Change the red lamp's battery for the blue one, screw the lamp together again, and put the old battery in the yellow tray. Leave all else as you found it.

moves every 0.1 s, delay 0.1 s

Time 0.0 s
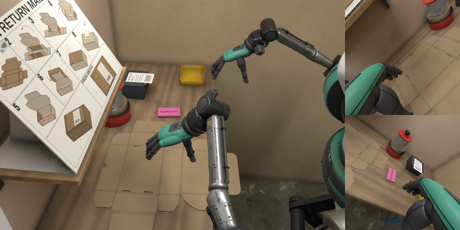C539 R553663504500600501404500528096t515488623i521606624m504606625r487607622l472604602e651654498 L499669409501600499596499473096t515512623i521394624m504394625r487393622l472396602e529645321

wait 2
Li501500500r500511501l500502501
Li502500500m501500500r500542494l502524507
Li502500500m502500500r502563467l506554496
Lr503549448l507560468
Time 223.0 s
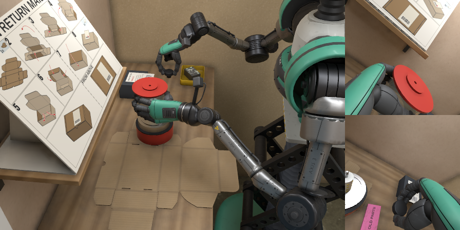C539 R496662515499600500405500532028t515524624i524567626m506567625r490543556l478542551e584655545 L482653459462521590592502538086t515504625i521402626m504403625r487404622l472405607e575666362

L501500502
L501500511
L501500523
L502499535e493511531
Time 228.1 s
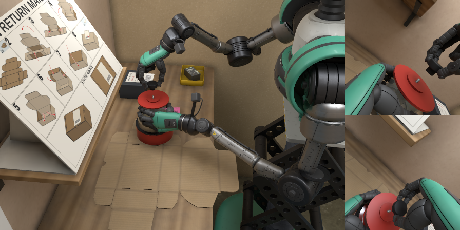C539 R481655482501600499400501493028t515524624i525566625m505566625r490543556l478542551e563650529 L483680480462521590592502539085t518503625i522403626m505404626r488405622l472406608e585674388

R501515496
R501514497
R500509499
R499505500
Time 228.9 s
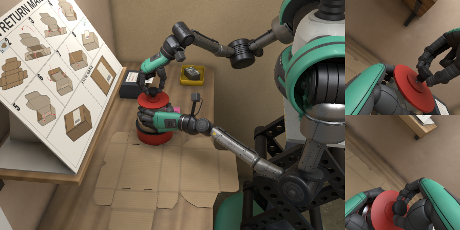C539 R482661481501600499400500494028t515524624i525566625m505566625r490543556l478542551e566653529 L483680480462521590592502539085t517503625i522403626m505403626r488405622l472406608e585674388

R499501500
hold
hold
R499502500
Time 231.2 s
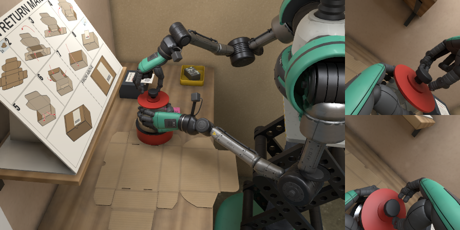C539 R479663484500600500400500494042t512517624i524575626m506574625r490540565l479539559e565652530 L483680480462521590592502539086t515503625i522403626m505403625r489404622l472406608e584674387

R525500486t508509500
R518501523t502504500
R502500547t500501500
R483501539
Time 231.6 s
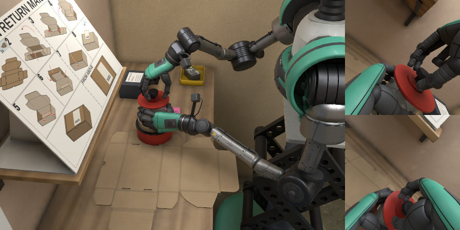C539 R486663477499600500400499493042t516520624i524574626m508579626r490540566l479539560e567654529 L483680480462521590592502538086t515503625i522403626m505403625r489404622l472406608e585674388

R474502510 Lt494485501r499504501
R481500476
R496499459
R515499464 Lt495485501r500502500
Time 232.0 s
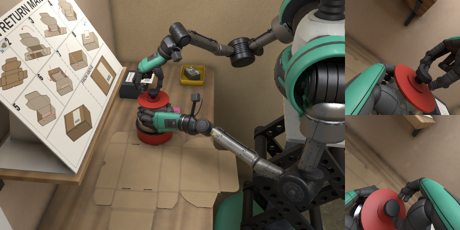C539 R479663484500600500400500494042t512518624i524575626m507574625r490540566l478539560e565652530 L483680480462521590592502539086t515503625i522403626m505403625r488405622l472406608e585674388

R525500485t509508500
R518501522t503504500
R502500547t500501500
R483501539
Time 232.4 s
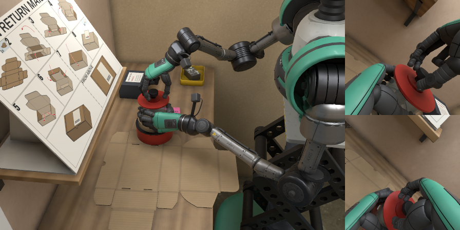C539 R486663477499600500400499493042t516519624i524574626m508578626r490540566l479539560e568655529 L483680480462521590592502538086t515504625i522403626m505403626r489405622l472406608e585674388

R475502510
R481500476e481492483
R496499459
R515499465
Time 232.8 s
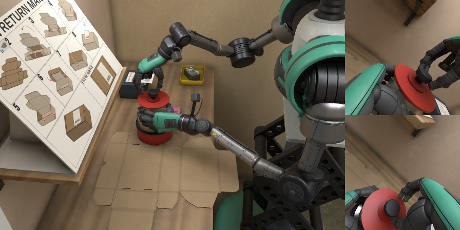C539 R479663484500600500400500494042t511518624i524575626m507574625r490540566l479539560e565652530 L483680480462521590592502539085t515503625i522403626m505403625r489404622l472406608e585674388

R525500485t508508500
R517501522
R502500547t501501500 Lt496485501r499503500
R484501539
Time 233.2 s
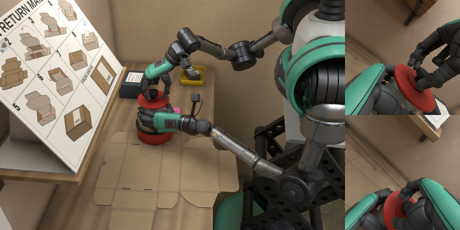C539 R485663477499600500400499493042t516520624i524574626m507578626r490540566l479539560e567654529 L483680480462521590592502539086t515503625i522403626m505403625r489404622l472406608e585674388

R475501510t499500500
R481500476
R496499459
R515499465t504502500
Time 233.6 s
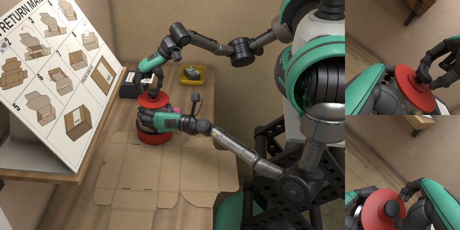C539 R479663484500600500400500494042t511518624i524575626m507574625r490540566l479539560e565652530 L483680480462521590592502539085t516503625i521403626m505403625r488405622l472406608e585674388

R525500485t509508500
R518501523
R502501547t500501500
R483501539t499500500
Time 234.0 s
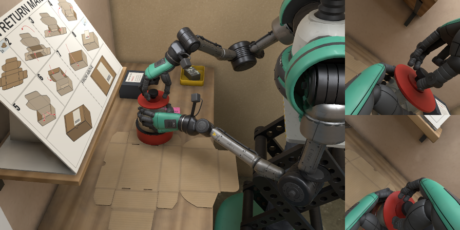C539 R486663477499600500400499493042t516520624i524574626m508578626r490540566l479539560e567654529 L483680480462521590592502539085t516503624i522403626m505403625r488405622l472406608e585674388

R475502510
R481500476
R496499459
R515499465e496502488
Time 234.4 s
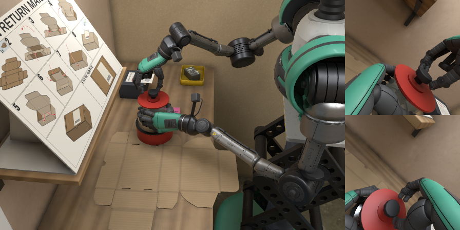C539 R479663484500600500400500494042t511518624i524575626m507574625r490540566l479539560e565652529 L483680480462521590592502539085t516503624i521403626m505404625r488405622l472406608e585674388

R525500485t509508500 Li500507501r501504501
R518501523t503504500
R502500547t500501500
R483501539 Lm499506500r500502500
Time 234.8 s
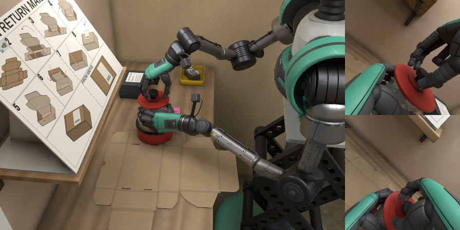C539 R485663477499600500400499493042t516520624i524574626m507578626r490540566l479539560e567654529 L483680480462521590592502539085t516504624i522403626m505404626r489405622l472406608e585674388

R474501510
R481500476
R497500459
R516500464
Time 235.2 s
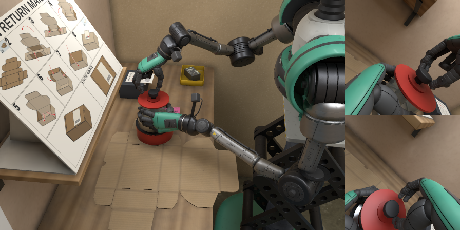C539 R478663484500600500400500494042t511517624i524575626m506574625r490540566l479539560e565652530 L483681480462521590592502539085t516503624i522403626m505404625r489405622l472406608e585674388

R525500485t509508500
R517500523
R502500547t501501500
R484501539
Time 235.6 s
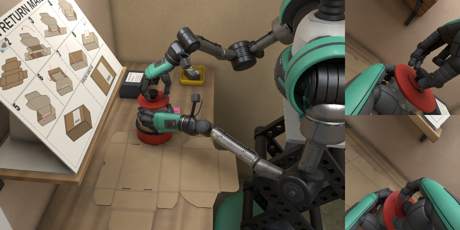C539 R485663477499600500400499493042t516520624i524574626m507578626r490540566l479539560e567654529 L483680480462521590592502539085t516503624i522403626m505404625r489405622l472406607e585674388

R475501510t499500500m499496499
R481499476
R496500459
R515500464
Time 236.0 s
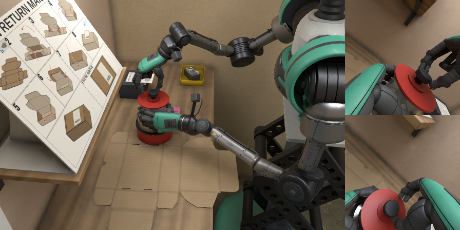C539 R479663484500600500400500494042t511518624i524575626m506574625r490540566l479539560e565652530 L483681480462521590592502539085t516503624i522403626m505404625r489405622l472406607e585674388

R525500485t509508501
R518501523t503503500
R502500547t500501500e516498530
R484501539t499500500
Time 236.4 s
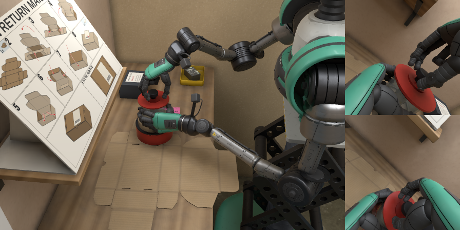C539 R485663477499600500400499493042t516519625i524574626m507578625r490540566l479539560e567654529 L483680480462521590592502539085t516503624i522403626m505404625r489405622l472406607e585674388

R475501511
R481500476
R495499458
R509500464
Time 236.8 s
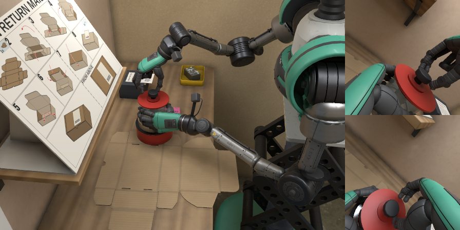C539 R478663484500600500400500494042t512518624i524575626m506574625r490540566l479539560e565652530 L483681480462521590592502539085t516503624i522403626m505404625r489405622l472406607e585674388

R514500483t509509500
R510501509t503504500
R503500523
R499500520t499500500
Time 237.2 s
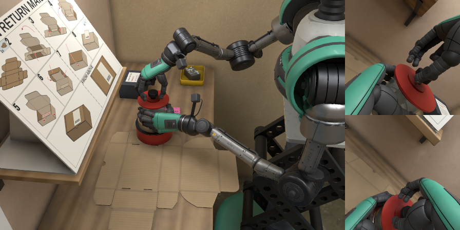C539 R482663476499600500400499494039t516520624i524574626m506574625r490540566l479539560e565653527 L483681480462521590592502539085t516503624i522403626m505403625r489405622l472406607e585674388

hold
hold
R499500500
Lt496485501i498507501m500506500r499503500
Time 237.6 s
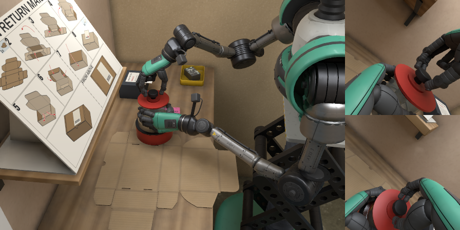C539 R482663481499600500400499494039t515520624i524574626m506574625r490540566l479539560e567653530 L483681480462521590592502539085t516503624i522403626m505404625r489405622l472406607e585674388

hold
hold
R499500501
hold
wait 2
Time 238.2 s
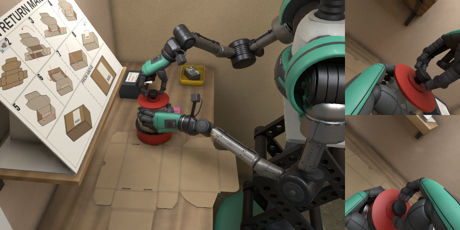C539 R482663481500600500400500494039t515520624i524574626m506574625r490540566l479539560e567653530 L483681480462521590592502539085t516503624i521403626m505404625r488405622l472406607e585674388

R501500486
R503500474
R508500478
R511500497
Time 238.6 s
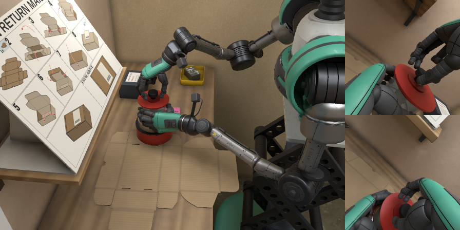C539 R483663475500600500400500494039t515520624i524574626m506574625r490540566l479539560e565653527 L483681480462521590592502539085t516503624i521403626m505404625r488405622l472406607e585674388

R507500527
R498500548
R483501539
R475502510
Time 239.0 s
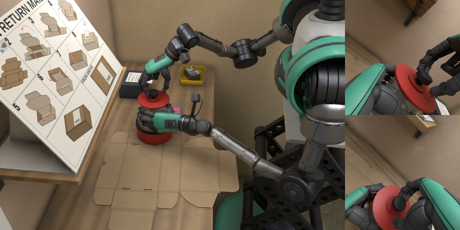C539 R484663486499600500400499493043t515520624i525579626m506576625r490540566l479539560e569654532 L483681480462521590592502539085t516503624i521403626m505404625r488405622l472406607e585674388

R481500476
R496499459 Lr501504501
R515499465
R526499485t511508500e508506502
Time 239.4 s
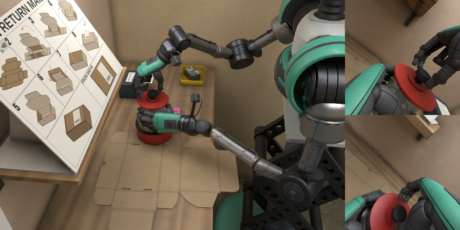C539 R479663477500600500400500493046t508513624i524574626m506574625r490540566l479539560e564652527 L483681480462521590592502539085t516503624i521402626m505403625r488404622l472406607e585674387

R518501522 Lm500507500r500503500
R503500547t501501500
R484501539
R475501511t499499500
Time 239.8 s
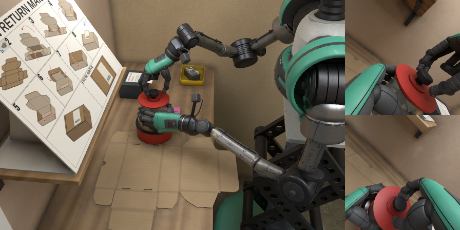C539 R484663486499600500400499493042t516520624i525579626m506576625r490540566l479539560e569654532 L483681480462521590592502539085t515503624i521403626m505404625r489405622l472406607e585674388

R481500476
R496499459
R516499464
R526499485t510508501 Li501509502
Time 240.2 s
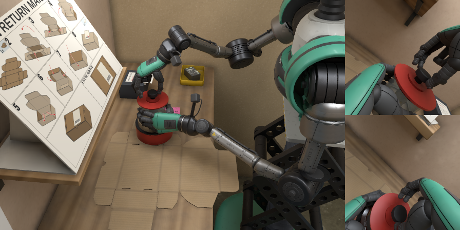C539 R479663477500600500400500493046t510513624i524574626m506574625r490540566l479539560e564652528 L483681480462521590592502539085t515502624i521402626m505403625r488404622l472406607e585674387

R518501523t503504500
R502500547t500501500
R484501538m499497500
R475501510m500496500 Li499506501r499503500
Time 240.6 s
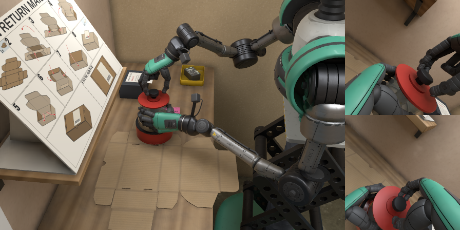C539 R484663486499600500400499493042t516520624i525578626m506575625r490540566l479539560e569654532 L483681480462521590592502539085t515503624i522403626m505404625r488405622l472406607e585674388

R482500476m500499500
R497499459
R520499464m500501500
R533500481t514505501e511509502 Lt498486502i499509502m499506501r500504501
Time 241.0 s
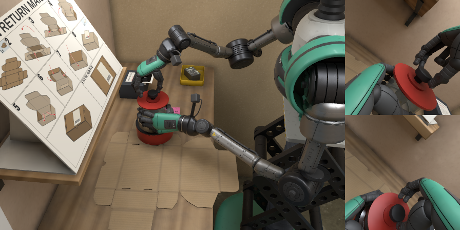C539 R479663478500600500400500493046t506513624i524574626m506574625r490540566l479539560e564652527 L483681479462521590592502539085t515503624i521402626m505404625r488405622l472406607e585674387

R521501509
R503501526t501501500 Lt501484502i499507501m499505500
R497501536t499500500m499497499 Lt502484502r500502500
R497502538m498496500
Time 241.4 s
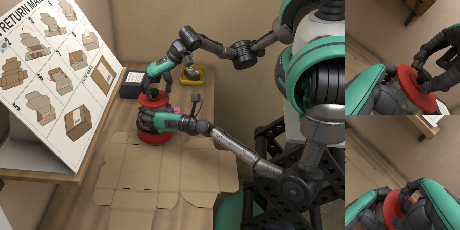C539 R486662480499600500400499492043t516520624i524574626m509580626r490540566l479539560e568654530 L483681480462521590592502539085t514505624i521404626m505405626r488406622l473406607e585674388

R482501521m498491499
R466501501i497492499
R475500484m500499500
R495500478i500499500m500501500
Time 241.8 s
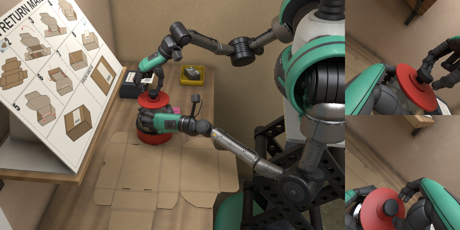C539 R478663486500600500400500493041t514517624i524574625m506573625r490540566l479539560e567652532 L483681480462522590592502539085t515503625i521403626m504404625r488405622l473406607e585674388

R502500475
R499500473t509505500m500501500
R507500476t515506501
R518502484t520509502 Li501510502m500506500l500501500
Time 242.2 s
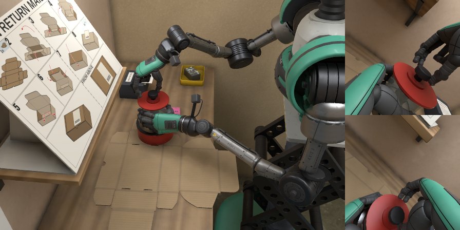C539 R478662478500600501400500493046t500513622i524574625m506574625r490540566l479539560e563651527 L483681479461522590592502539085t516503625i520401625m504404625r488405622l472406607e585674387

R515502503t523511501
R505500522t507505500 Li500507501m500504500l499500500
R499500520t497499500
R499500509t493497500 Lt505483502i500505501m499503500
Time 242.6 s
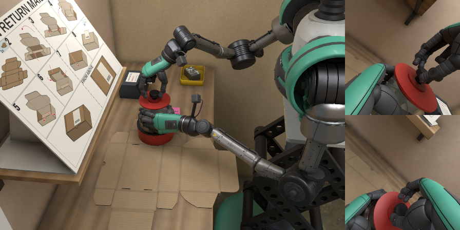C539 R482663480499600500400499494037t523522624i524574625m506574625r490540566l479539560e566653528 L484682480462522590592502539085t512505624i521404626m505405625r488406622l473406607e585674388

Rt492498500
Rt494499500
hold
Rt500501500 Lt506483502
